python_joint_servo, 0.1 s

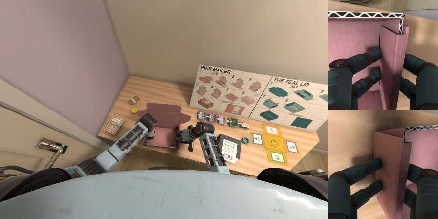R joints -15 -3 -5 95 22 -77 -84, 334 -95 33, 5 44 -90, 10 89 44, 4, tips 19 -8 126, 19 12 128, -19 12 129, -19 -7 125. L joints 6 8 -41 82 2 -87 -56, 359 114 22, 2 17 -98, 9 98 17, 4, tips 19 12 129, 19 -8 128, -19 -8 128, -19 12 129. Torso joints 871. Base. Head 0 60. Camera 117 0 775, 50 0 -87, 0 -100 0
right.servo_j([-0.254, -0.053, -0.088, 1.657, 0.387, -1.338, -1.466])
right.gripper.move(0.004)
right.move_thumb(0.019, -0.008, 0.126)
right.move_index(0.019, 0.012, 0.128)
right.move_middle(-0.019, 0.012, 0.129)
right.move_ring(-0.019, -0.007, 0.125)
left.servo_j([0.108, 0.148, -0.713, 1.439, 0.037, -1.523, -0.971])
left.gripper.move(0.004)
left.move_thumb(0.019, 0.012, 0.129)
left.move_index(0.019, -0.008, 0.128)
left.move_middle(-0.019, -0.008, 0.128)
left.move_ring(-0.019, 0.012, 0.129)
torso.move(0.871)
base.move(0.000, 0.000, 0.000)
head.move(0.000, 1.046)

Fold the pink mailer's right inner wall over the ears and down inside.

right.servo_j([-0.253, -0.052, -0.094, 1.670, 0.365, -1.351, -1.451])
right.gripper.move(0.000)
right.move_thumb(0.019, -0.002, 0.124)
right.move_index(0.019, -0.016, 0.108)
right.move_middle(-0.019, -0.018, 0.108)
right.move_ring(-0.019, 0.009, 0.118)
left.servo_j([0.109, 0.147, -0.712, 1.406, 0.038, -1.499, -0.972])
left.gripper.move(0.000)
left.move_thumb(0.019, 0.003, 0.125)
left.move_index(0.019, 0.006, 0.122)
left.move_middle(-0.019, 0.006, 0.122)
left.move_ring(-0.019, -0.004, 0.122)
